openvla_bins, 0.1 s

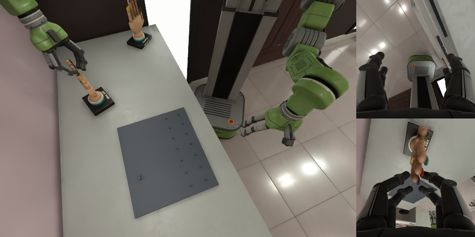R -358 -174 572, 25 61 76, 51 -74 43, 20, tips 19 -19 147, 18 17 146, -18 14 146, -18 -14 146. L 312 55 579, 1 48 88, -97 -21 13, 126, tips 18 74 147, 18 -74 147, -18 -74 147, -18 74 147. Base. Camera 638, -1 -48 -87

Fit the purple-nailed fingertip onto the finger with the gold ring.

128 128 128 128 128 128 42 128 128 128 128 128 128 128 128 128 128 128 128 128 128 128 128 128 128 255 128 128 128 128 128 128 128 128 128 128 128 128 128 128 128
